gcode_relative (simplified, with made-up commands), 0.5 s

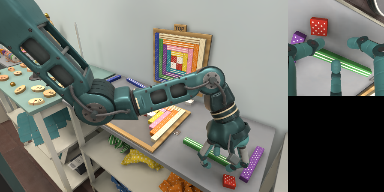R 525 -182 48, 2 2 -100, -41 91 1, 44, tips 0 -31 152, 26 15 153, -26 15 152. Base. Camera 216 -421 472, 31 80 -52, 93 -38 -3

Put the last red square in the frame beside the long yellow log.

G91 G1 X9.2 Y-32.9 Z-11.2 A-0.3 B1.1 C-6.5 S44.4
